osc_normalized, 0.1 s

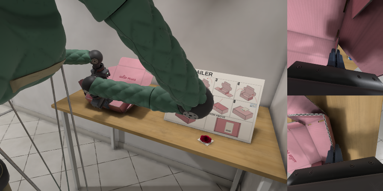R 524 14 37, 57 0 -82, -82 0 -57, 3. L 695 159 75, 33 0 -95, 0 100 0, 2. Base. Camera -229 -554 562, 82 38 -44, 43 -90 3

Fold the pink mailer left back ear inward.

[0.000, 0.000, 0.000, 0.000, 0.000, 0.000, 1.00, -0.031, 0.001, -0.010, -0.002, -0.109, 0.001, 1.00, 0.000, 0.000, 0.000]
